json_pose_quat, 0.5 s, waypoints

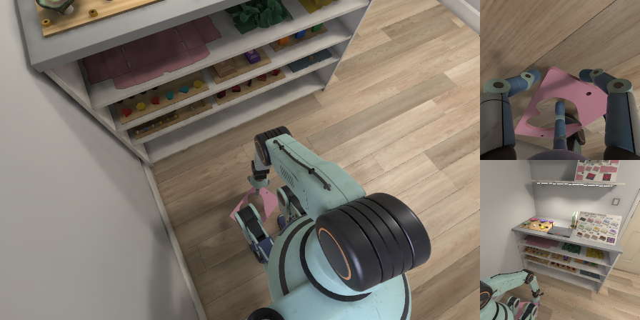R 279 -44 104, -13 3 -99, -90 -42 11, 68, tips 0 -42 146, 36 21 146, -36 21 147. Base. Head -27 69. Camera 49 185 1314, 32 -16 -93, -45 -89 0
{"arm": {"position": [0.279, -0.044, 0.104], "rotation": [0.023, 0.840, -0.539, -0.062], "gripper": 0.068, "thumb": [0.000, -0.042, 0.146], "index": [0.036, 0.021, 0.146], "middle": [-0.036, 0.021, 0.147]}, "base": [0.000, 0.000, 0.000], "head": [-0.467, 1.199]}

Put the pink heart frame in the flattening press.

{"arm": {"position": [0.285, -0.044, 0.105], "rotation": [0.022, 0.842, -0.536, -0.054], "gripper": 0.052, "thumb": [0.000, -0.036, 0.147], "index": [0.032, 0.019, 0.147], "middle": [-0.031, 0.018, 0.147]}, "head": [-0.466, 1.199]}
